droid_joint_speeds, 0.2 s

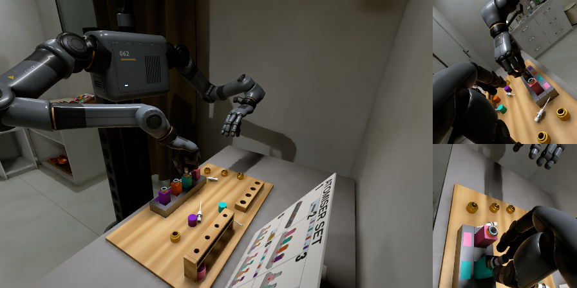R joints 34 62 -62 130 52 -47 4, 434 -54 114, 4 0 -100, 35 94 1, 20, tips 16 29 123, 25 65 125, 6 65 125, -13 41 61. L joints 0 47 0 120 98 -77 -56, 447 193 181, 5 -34 -94, -12 93 -35, 96, tips 17 13 122, 29 -106 123, 6 -107 125, -18 -107 121. Torso joints 705. Camera 925 -482 493, -58 70 -40, 76 65 4

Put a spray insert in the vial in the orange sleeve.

[0.00, 0.00, 0.00, 0.00, 0.00, 0.00, 0.00, 0.79, 0.005, 0.003, 0.000, 0.000, 0.000, 0.000, 0.000, 0.000, 0.000, 0.001, 0.003, 0.015, 0.00, 0.00, 0.00, 0.00, 0.00, 0.00, 0.00, 0.00, 0.000, 0.000, 0.000, 0.000, 0.000, 0.000, 0.000, 0.000, 0.000, 0.000, 0.000, 0.000, 0.000]
